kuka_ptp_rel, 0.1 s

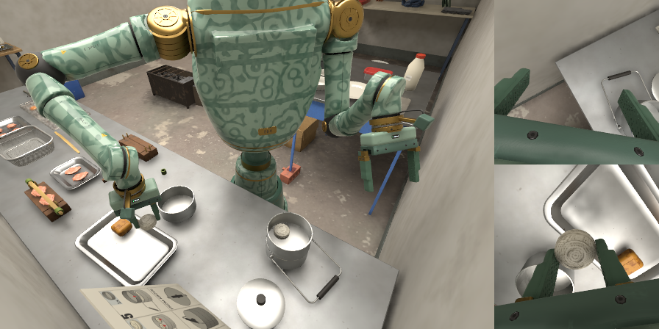R joints 62 80 -94 118 -133 73 9, 304 -391 131, -1 1 -100, 24 -97 -1, 46. L joints 16 2 -7 130 52 -139 60, 449 214 270, 57 1 -82, 0 -100 -1, 110. Torso joints 447. Base. Camera 786 -204 699, -74 16 -66, 23 97 -2

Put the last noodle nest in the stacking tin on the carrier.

R: PTP_REL {A1 0.50, A2 -3.64, A3 0.41, A4 -0.01, A5 -1.23, A6 2.55, A7 1.29}
R: GRIP(40.0)
